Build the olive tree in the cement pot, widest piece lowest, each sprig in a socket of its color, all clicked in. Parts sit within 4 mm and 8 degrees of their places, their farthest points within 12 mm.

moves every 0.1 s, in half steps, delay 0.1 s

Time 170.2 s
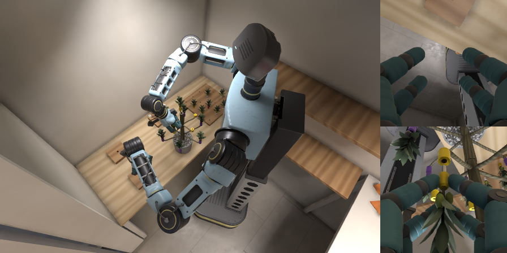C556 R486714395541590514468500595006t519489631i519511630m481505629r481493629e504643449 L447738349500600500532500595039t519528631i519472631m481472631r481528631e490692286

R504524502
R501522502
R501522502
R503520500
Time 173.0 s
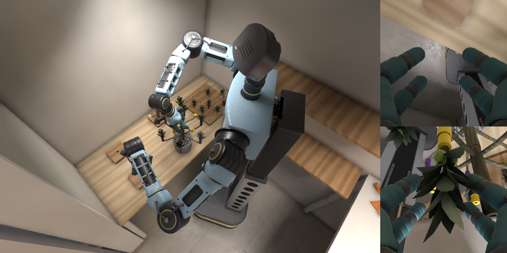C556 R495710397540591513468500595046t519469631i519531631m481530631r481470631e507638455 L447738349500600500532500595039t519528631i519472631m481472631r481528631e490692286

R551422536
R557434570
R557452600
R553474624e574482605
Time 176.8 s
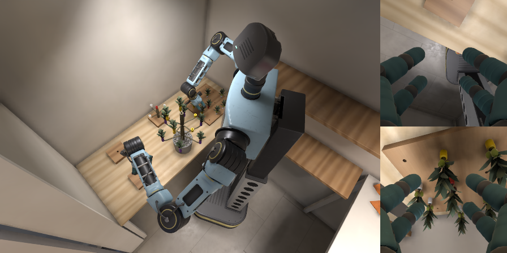C556 R521769474536591522448500586046t519469631i519531631m481531631r481469631e546668497 L447738349500600500532500595039t519528631i519472631m481472631r481528631e490692286

R511564504
R507566502
R512564503
R519560508
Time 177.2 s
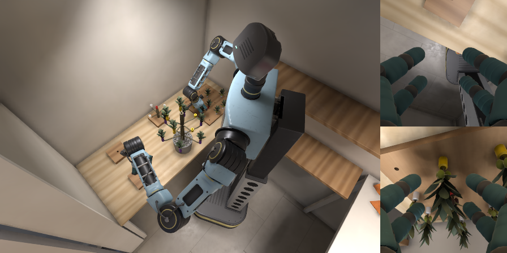C556 R523779476537591522448500586046t519469631i519531631m481531631r481469631e545673495 L447738349500600500532500595039t519528631i519472631m481472631r481528631e490692286

R523548510
R521536511t500505500i500495500m500495500r500505500
R516522508
R511512504i500495500m500495500
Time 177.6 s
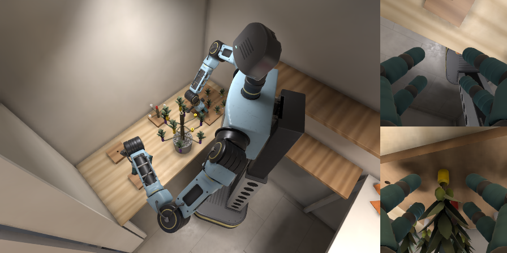C556 R526788477537591522448500586045t519469631i519531631m481531631r481470631e544678493 L447738349500600500532500595039t519528631i519472631m481472631r481528631e490692286

Rt500505500i500495500m500494500r500505500
Rt500505500i500495500m500494500r500505500
Ri500495500m500494500r500505500
Rt500505500i500495500m500494500r500505500
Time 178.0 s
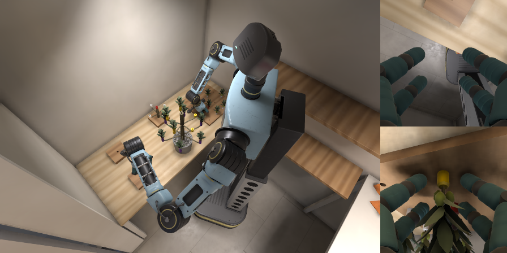C556 R527789478536591522448500586031t519477631i519524631m481523631r481476631e545678493 L447738349500600500532500595039t519528631i519472631m481472631r481528631e490692286

Rt500504500i500495500m500494500r500505500
Rt500505500i500495500m500494500r500505500
Rt500504500i500495500m500494500r500505500
Rt500504500i500495500m500494500r500505500
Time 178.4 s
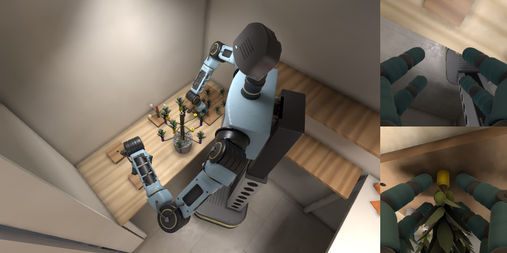C556 R527789478536591522448500586022t519481631i519520631m481517631r481481631e545678493 L447738349500600500532500595039t519528631i519472631m481472631r481528631e490692286

Rt500504500i500495500m500494500r500505500
Rt500504500i500495500r500505500
Rt500504500i500495500r500505500
Rt500501500i500498499m500498499r500501500
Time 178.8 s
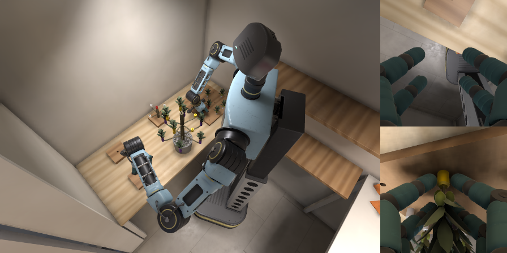C556 R527789478536591522448500586012t519487631i519515631m481511631r481487631e545678493 L447738349500600500532500595039t519528631i519472631m481472631r481528631e490692286

Rt500506497i500489495m500489495r500510496
Rt500512494i500479490m500480490r500518491
Rt500511495i500482492m500483492r500516492
Rt500506498i500490496m500494497r500506497
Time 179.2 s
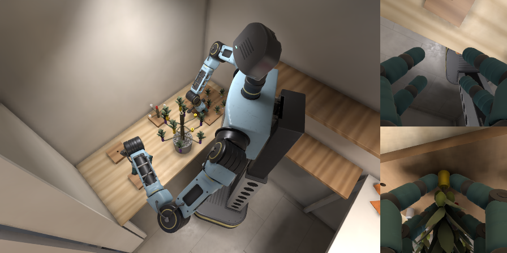C556 R527789478536591522448500586008t519488630i519512630m481505629r481493629e545678493 L447738349500600500532500595039t519528631i519472631m481472631r481528631e490692286

hold
Rm500494497
hold
R500498497
hold
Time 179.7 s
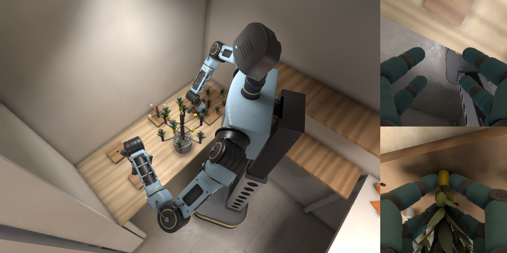C556 R527789478536591522448500586007t519489630i519512630m481504629r481492629e545678493 L447738349500600500532500595039t519528631i519472631m481472631r481528631e490692286

hold
hold
R502486499t500507497i500488495m500492496r500508496
R502468499t500509496i500485493m500488494r500512494
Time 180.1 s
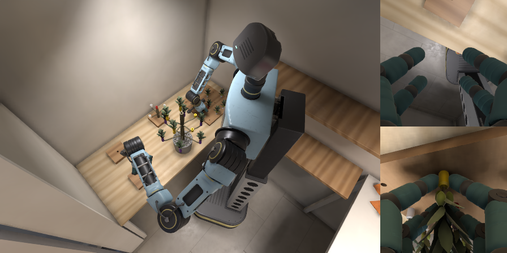C556 R527789478536591522448500586007t519489630i519512630m481504629r481492629e545678493 L447738349500600500532500595039t519528631i519472631m481472631r481528631e490692286

R502440499i500484493
R500416497t500510496m500487493r500513494
R504392489500498500500t500513494i500480490m500483490r500517491
R507374479502496499500t500515493i500476488m500480488r500521489
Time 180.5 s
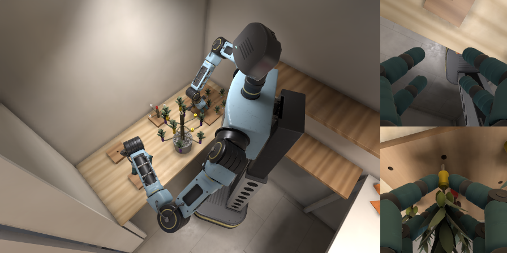C556 R527777477536591522448500585005t519490630i519511630m481504629r481493629e550672497 L447738349500600500532500595039t519528631i519472631m481472631r481528631e490692286

R509364465502494499500t500517492i500473485m500477485r500524486
R509362455502494499500t500519490i500470482m500474482r500526483e535450519
R507364444502494499500t500521488i500469479m500472479r500528480e524454514
R508366435500494497500i500468479r500529480e510456510
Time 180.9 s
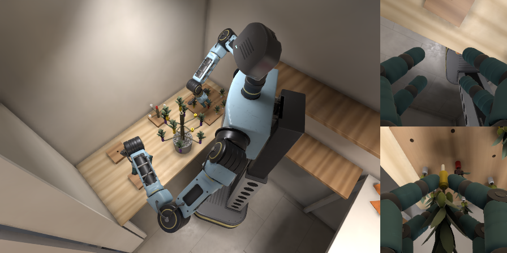C556 R528759472534591523446500584004t519490629i519510630m481503629r481493629e555665500 L447738349500600500532500595039t519528631i519472631m481472631r481528631e490692286

R504372426500494497500t500520489i500469480m500472480r500528481
R500376419500492497500
R497382411
R494388404500492497500
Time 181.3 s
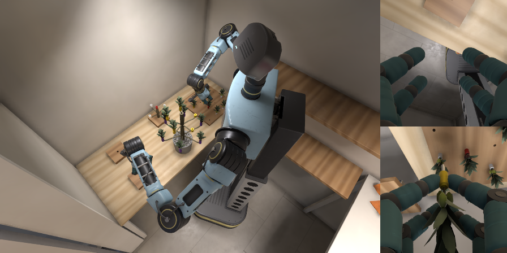C556 R528739461534591524442500582003t519491629i519510630m481503628r481494629e556659501 L447738349500600500532500595039t519528631i519472631m481472631r481528631e490692286

R488396396
R481404391500494497500e391470460
R475414383499494498500
R469424378
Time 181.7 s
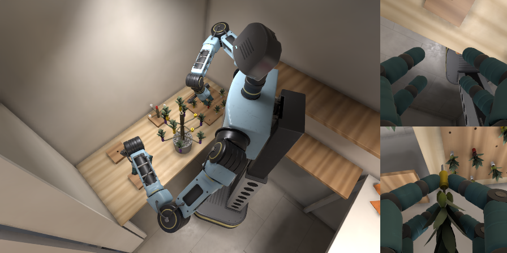C556 R526722445533591526439500580003t519491629i519510630m481503628r481494629e543655498 L447738349500600500532500595039t519528631i519472631m481472631r481528631e490692286

R462438373
R457448369
R452460365e388484387
R448468364e399468379
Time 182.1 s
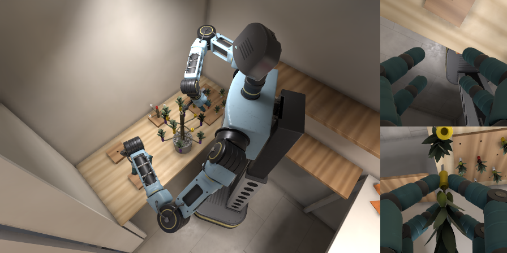C556 R520712425533591527438500579003t519491629i519510630m481503628r481494629e524652485 L447738349500600500532500595039t519528631i519472631m481472631r481528631e490692286

R448478371500500500500e414470379
R451484384e433474387
R463490410498500501500e454490411
R475494436
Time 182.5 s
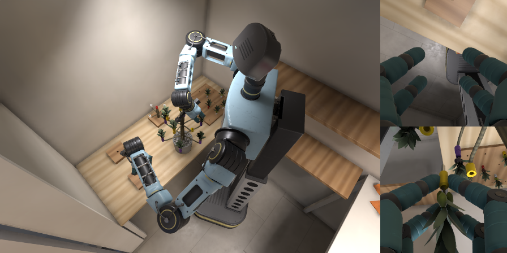C556 R511709404533590527438499578003t519491629i519510630m481503628r481494629e508647463 L447738349500600500532500595039t519528631i519472631m481472631r481528631e490692286

R487496464
hold
R501500494t499515493i500475486m500479487r500521487
Rt499509497i500483492m500487493r500513493
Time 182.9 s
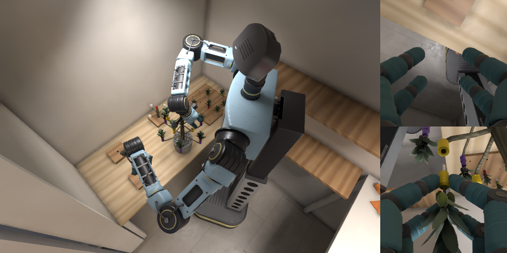C556 R509708399533591526438500578005t519490629i519511630m481503629r481493629e506647459 L447738349500600500532500595039t519528631i519472631m481472631r481528631e490692286

R502500499t500508497i500485493m500489494r500511494
Rr500511495
R503502500i500486493m500490495r500510495
R502512503
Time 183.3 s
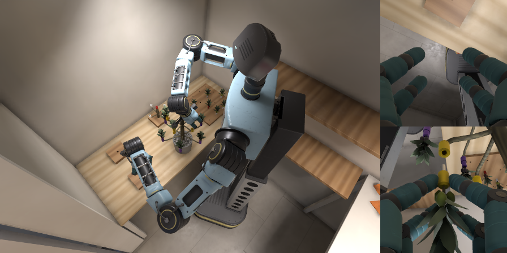C556 R509708399533591526438500578007t519489630i519512631m481504629r481493629e506647458 L447738349500600500532500595039t519528631i519472631m481472631r481528631e490692286

R502526503t500508496
R502532503
R501532502t500508497
R501528502t500509496i500484493m500489494r500512494
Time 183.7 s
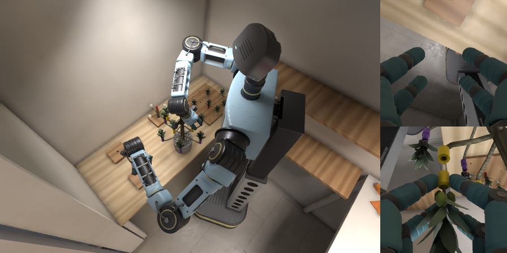C556 R509713399533591526438500579007t519488630i519512631m481504629r481492629e506650458 L447738349500600500532500595039t519528631i519472631m481472631r481528631e490692286

R503526500t500510496i500483492m500488493r500513493
R503524500
R504522502
R504522502m500487493
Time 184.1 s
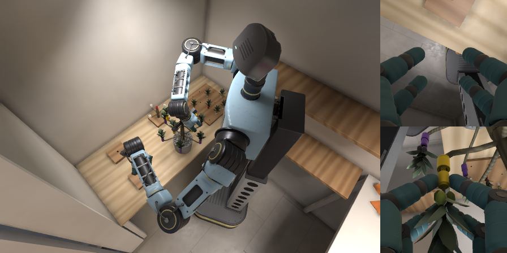C556 R509717399533591526438500579007t519488630i519512630m481504629r481493629e506652458 L447738349500600500532500595039t519528631i519472631m481472631r481528631e490692286

R503520500
hold
Rt500513494i500479489m500483490r500517490
R500500500t500516492i500475486m500479487r500521487
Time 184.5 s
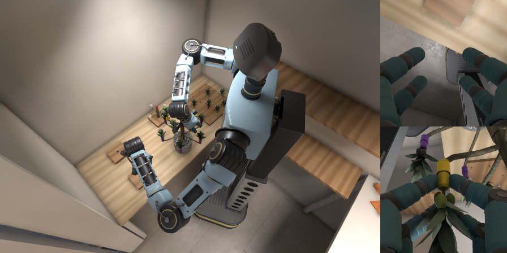C556 R509719399533591526438500579007t519489630i519512630m481504629r481493629e506652458 L447738349500600500532500595039t519528631i519472631m481472631r481528631e490692286

R500492500t500519490i500471482m500476483r500525484
Rt500522488i500466478m500471479r500529480
R500492500t500525486i500463474m500468475r500532476
Rt500526485i500462472m500467473r500534474
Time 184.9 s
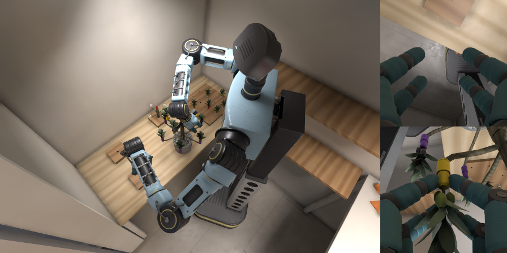C556 R509718399533591526438500578006t519489630i519511630m481503628r481493629e506652458 L447738349500600500532500595039t519528631i519472631m481472631r481528631e490692286

hold
Rt500525485m500468474r500533474
Ri500463473r500533475
Rt500519490i500470482m500475482r500526483
R503498500t500507497i500489495m500491495r500510495
R503500500t500499500i500501500m500501500r500499500
Rt500497500i500503500m500503500r500497500
Rt500495500i500505500m500505500r500495500
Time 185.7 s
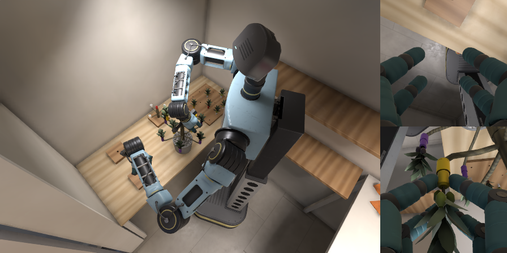C556 R509718399533591526438500578009t519487630i519513631m481505629r481492629e506652458 L447738349500600500532500595039t519528631i519472631m481472631r481528631e490692286

Rt500493500i500507500m500511501r500492501
R504498502t499493501i500505500m500512502r500492501
R512492509t499497501m500510502r500493501
R525482519t500494501i500506500m500512501r500490501
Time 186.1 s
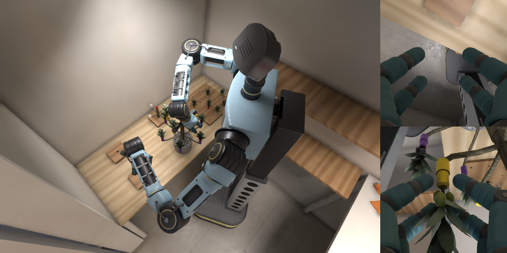C556 R509718399533591526438500579021t519481630i519518631m481513630r481485630e506652458 L447738349500600500532500595039t519528631i519472631m481472631r481528631e490692286

R540466532500498500500t500489501i500512501m500515501r500486501
R551452549500494500500
R550444575500482500500t500493500i500508500m500509500r500491500
R540444601502472499500
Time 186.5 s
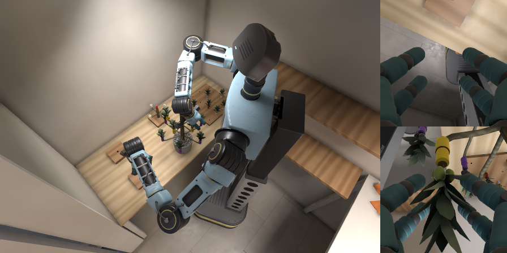C556 R514713404532591526437500577042t519470631i519529631m481528631r481472631e509649466 L447738349500600500532500595039t519528631i519472631m481472631r481528631e490692286

R524456623502462499500r500498500e568450591
R511470635502456499500e581446592
R500490641502452499500e590462590
R493508642502450499500e597486589
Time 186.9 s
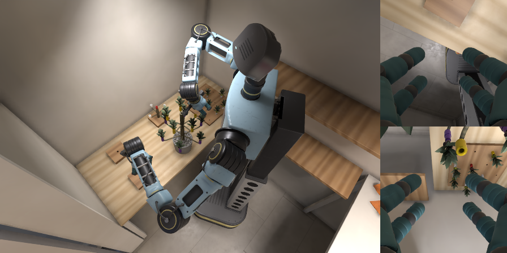C556 R517707421527591531425500566046t519469631i519531631m481531631r481469631e517643477 L447738349500600500532500595039t519528631i519472631m481472631r481528631e490692286

R488526635502448499500e594506576
R483542629502448499500
R479556620503448500500
R477566611503448500500
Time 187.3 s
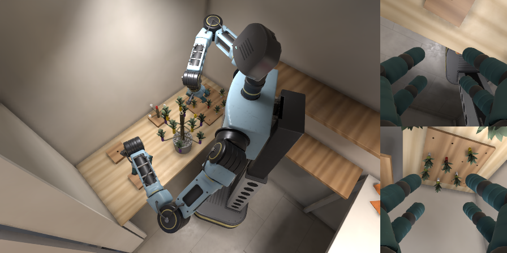C556 R514711444517591538408500540046t519469631i519531631m481531631r481469631e536643493 L447738349500600500532500595039t519528631i519472631m481472631r481528631e490692286

R475576602503448500500
R473586596503446500500
R471594590503446500500
R468600583503446500500
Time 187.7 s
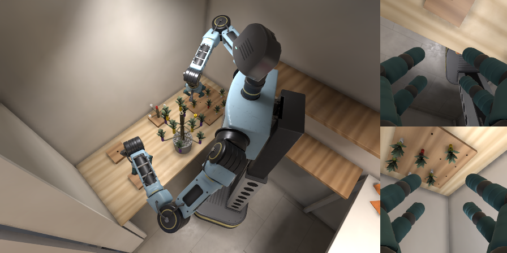C556 R509723461506591541401500513046t519469631i519531631m481531631r481469631e546649499 L447738349500600500532500595039t519528631i519472631m481472631r481528631e490692286

R466606577501448502500
R461612571501448502500e529550508 Le500500503
R457618566501448502500e517556502
R455622560501448502500e509560498
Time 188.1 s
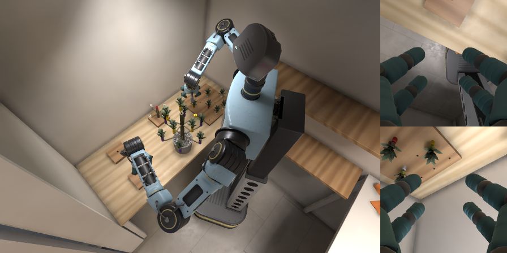C556 R503737471496591541401500489046t519469631i519531631m481531631r481469631e550653500 L447738349500600500532500595039t519528631i519472631m481472631r481528631e490692286

R456618551501452502500e501558494
R456608541501458502500e487550490
R465584530501468502500
R472560519501478502500
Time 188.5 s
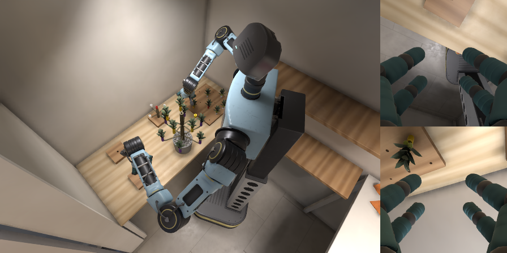C556 R495756479485591539407500464046t519469631i519531631m481531631r481469631e550662500 L447738349500600500532500595039t519528631i519472631m481472631r481528631e490692286

R485536509
hold
R498506501
hold
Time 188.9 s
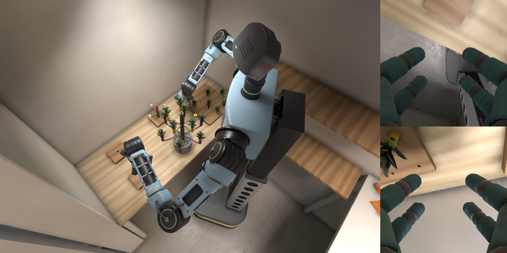C556 R492764482481591538410500456046t519469631i519531631m481531631r481469631e548666498 L447738349500600500532500595039t519528631i519472631m481472631r481528631e490692286

R501500502500498500500
hold
hold
R502498499
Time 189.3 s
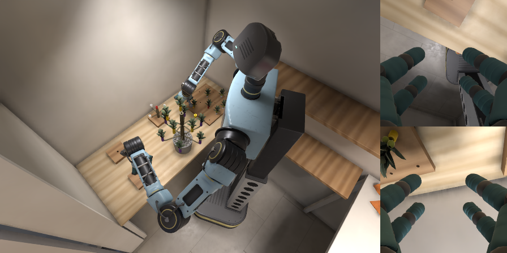C556 R491764482481591538411500455046t519469631i519531631m481531631r481469631e548666498 L447738349500600500532500595039t519528631i519472631m481472631r481528631e490692286

B500501499
B498506489
B495516472
B492527455
B491532446
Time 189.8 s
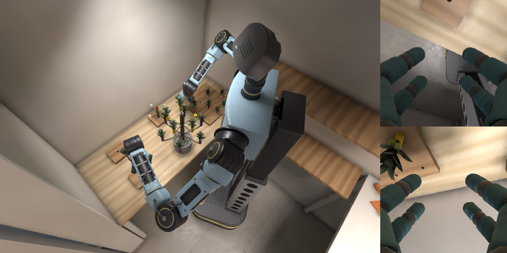C556 R495764482482591538409500458046t519469631i519531631m481531631r481469631e553666496 L446738352500600500535500594039t519528631i519472631m481472631r481528631e487692286

B491532446
B492526456
B495515474
hold
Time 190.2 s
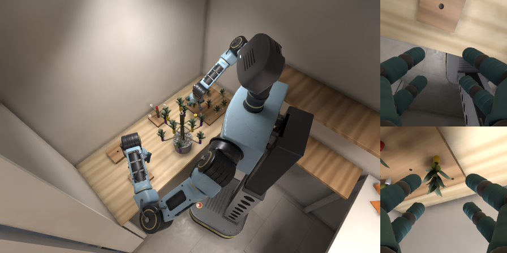C556 R513763476489590541404500473046t519469631i519531631m481531631r481469631e572666482 L443738355500600500550500587039t519528631i519472631m481472631r481528631e472692286

hold
hold
hold
hold
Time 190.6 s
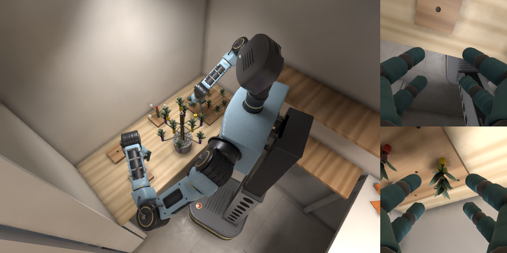C556 R513764478489591541404500474046t519469631i519531631m481531631r481469631e572666482 L443738358500600500550500586039t519528631i519472631m481472631r481528631e472692286

hold
hold
hold
hold
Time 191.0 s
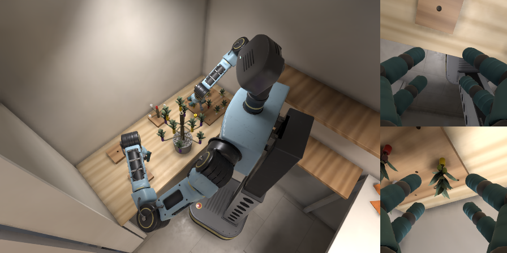C556 R513764477489591541404500474046t519469631i519531631m481531631r481469631e572666482 L443738356500600500550500586039t519528631i519472631m481472631r481528631e472692286

hold
hold
hold
R502494499
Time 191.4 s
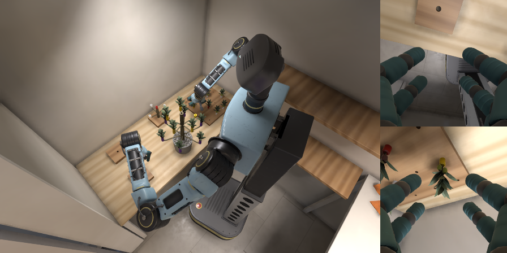C556 R513764477489591541404500474046t519469631i519531631m481531631r481469631e572666482 L443738357500600500550500586039t519528631i519472631m481472631r481528631e472692286

R504488499
hold
hold
hold
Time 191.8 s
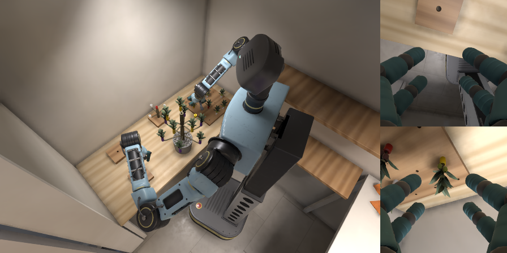C556 R514763477489591541404500474046t519469631i519531631m481531631r481469631e573665482 L443738357500600500550500586039t519528631i519472631m481472631r481528631e472692286

hold
hold
R499504511
R496512524
R493522536
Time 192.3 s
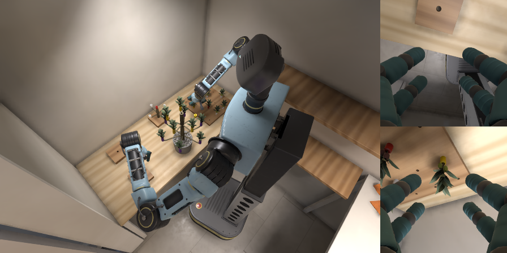C556 R513763478489591541404500474046t519469631i519531631m481531631r481469631e573665482 L443738357500600500550500586039t519528631i519472631m481472631r481528631e472692286

R491530545
R491538547
R493546543
R494552532
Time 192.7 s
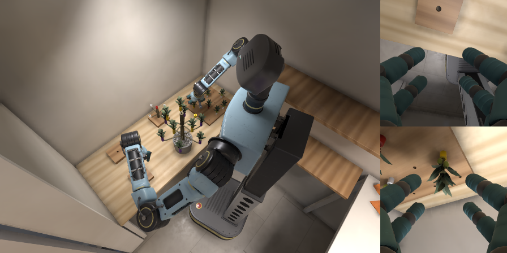C556 R512767484489591541404500474046t519469631i519531631m481531631r481469631e572667482 L443738357500600500550500586039t519528631i519472631m481472631r481528631e472692286

R496560521
R497562510
R499564506
R500564510e468534482
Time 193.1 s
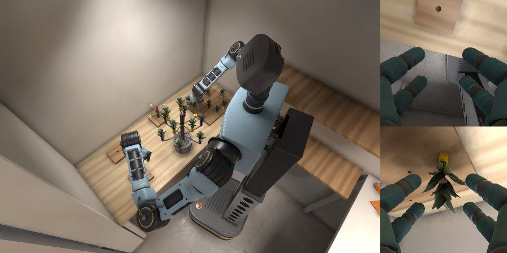C556 R511776489489591541404500474046t519469631i519531631m481531631r481469631e568671480 L443738357500600500550500586039t519528631i519472631m481472631r481528631e472692286

R498560517
R496548521
R496534521t500505500i500495500m500495500r500505500
R498520514
